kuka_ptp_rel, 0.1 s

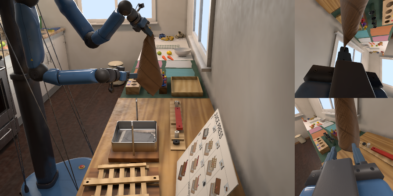R joints -2 -8 100 71 -53 -77, 515 -34 239, 59 77 -24, 79 -61 0, 51. L joints -34 37 95 -51 -110 -129, 622 50 456, 53 52 -67, -70 71 0, 2. Torso joints 842. Base. Camera 652 -1465 709, -3 92 -40, 100 2 -3

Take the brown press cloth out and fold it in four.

R: PTP_REL {A1 -2.64, A2 0.01, A3 -0.04, A4 -1.58, A5 4.16, A6 2.20}
L: PTP_REL {A1 -0.29, A2 1.12, A3 -2.06, A4 -0.34, A5 -0.12, A6 1.37}
L: GRIP(0.1)
